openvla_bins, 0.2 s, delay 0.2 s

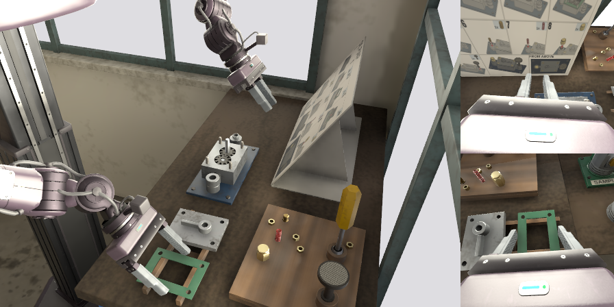R -111 221 733, 66 71 23, -34 56 -76, 86. L 101 -130 989, 60 77 22, -43 54 -73, 24. Base. Camera 1463, 0 -80 -60

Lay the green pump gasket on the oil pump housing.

128 126 126 128 128 128 194 128 128 128 128 128 128 56 128 128 128
